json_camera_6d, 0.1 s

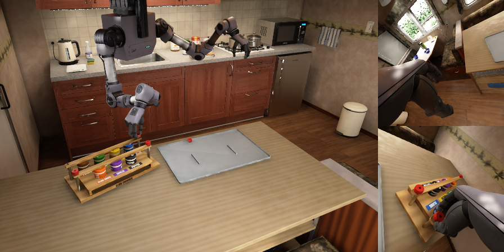R -262 44 1398, -1 88 47, -43 42 -80, 21, tips 14 27 124, 22 64 125, 5 62 124, -12 43 56, -28 40 51. L 342 -470 1829, 0 88 48, -82 -28 50, 66, tips 15 -6 125, 24 -88 125, 5 -87 126, -11 -40 66, -27 -38 59. Base. Camera 1673, 1 -88 -48
{"right": {"position": [-0.262, 0.044, 1.398], "rotation": [0.901, 0.215, -0.377, -0.434, 0.423, -0.796], "gripper": 0.021, "thumb": [0.014, 0.027, 0.124], "index": [0.022, 0.064, 0.125], "middle": [0.005, 0.062, 0.124], "ring": [-0.012, 0.043, 0.056], "little": [-0.028, 0.040, 0.051]}, "left": {"position": [0.342, -0.470, 1.829], "rotation": [-0.573, 0.393, -0.719, -0.820, -0.277, 0.501], "gripper": 0.066, "thumb": [0.015, -0.006, 0.125], "index": [0.024, -0.088, 0.125], "middle": [0.005, -0.087, 0.126], "ring": [-0.011, -0.040, 0.066], "little": [-0.027, -0.038, 0.059]}, "base": [0.000, 0.000, 0.000]}

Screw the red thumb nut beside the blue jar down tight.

{"right": {"position": [-0.262, 0.044, 1.397], "rotation": [0.924, 0.196, -0.327, -0.381, 0.428, -0.820], "gripper": 0.021, "thumb": [0.016, 0.028, 0.123], "index": [0.022, 0.066, 0.125], "middle": [0.005, 0.063, 0.124], "ring": [-0.012, 0.043, 0.056], "little": [-0.027, 0.039, 0.052]}, "left": {"position": [0.342, -0.470, 1.829], "rotation": [-0.573, 0.392, -0.720, -0.820, -0.279, 0.501], "gripper": 0.066, "thumb": [0.015, -0.006, 0.124], "index": [0.025, -0.088, 0.125], "middle": [0.005, -0.088, 0.125], "ring": [-0.012, -0.040, 0.065], "little": [-0.027, -0.038, 0.059]}, "base": [0.000, 0.000, 0.000]}
